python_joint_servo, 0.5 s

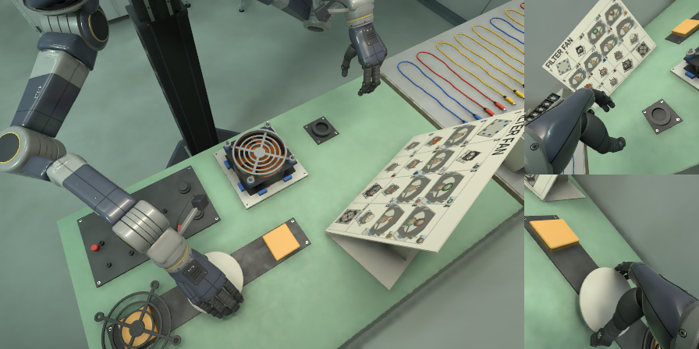R joints 38 73 -81 65 67 -54 7, 661 -204 21, 0 0 -100, 94 34 0, 96, tips 17 -23 117, 21 118 118, 4 117 120, -12 114 119, -28 105 102. L joints 77 58 -52 118 59 -99 15, 423 349 146, 1 0 -100, -100 0 -1, 62, tips 15 -8 124, 23 -85 125, 6 -85 125, -10 -40 66, -22 -39 60. Torso joints 550. Base. Camera 785 -153 680, -40 24 -88, 51 86 0
right.servo_j([0.665, 1.281, -1.407, 1.133, 1.169, -0.943, 0.116])
right.gripper.move(0.096)
right.move_thumb(0.017, -0.023, 0.117)
right.move_index(0.021, 0.118, 0.118)
right.move_middle(0.004, 0.117, 0.120)
right.move_ring(-0.012, 0.114, 0.119)
right.move_little(-0.028, 0.105, 0.102)
left.servo_j([1.351, 1.011, -0.901, 2.052, 1.022, -1.734, 0.254])
left.gripper.move(0.062)
left.move_thumb(0.015, -0.008, 0.124)
left.move_index(0.023, -0.085, 0.125)
left.move_middle(0.006, -0.085, 0.125)
left.move_ring(-0.010, -0.040, 0.066)
left.move_little(-0.022, -0.039, 0.060)
torso.move(0.550)
base.move(0.000, 0.000, 0.000)

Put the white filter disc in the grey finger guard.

right.servo_j([0.667, 1.304, -1.420, 1.139, 1.190, -0.947, 0.125])
right.move_thumb(0.014, -0.021, 0.117)
right.move_index(0.021, 0.111, 0.121)
right.move_middle(0.004, 0.112, 0.122)
right.move_ring(-0.012, 0.111, 0.120)
right.move_little(-0.029, 0.106, 0.102)
left.servo_j([1.349, 1.015, -0.898, 2.051, 1.025, -1.736, 0.256])
left.move_little(-0.022, -0.039, 0.059)
torso.move(0.549)
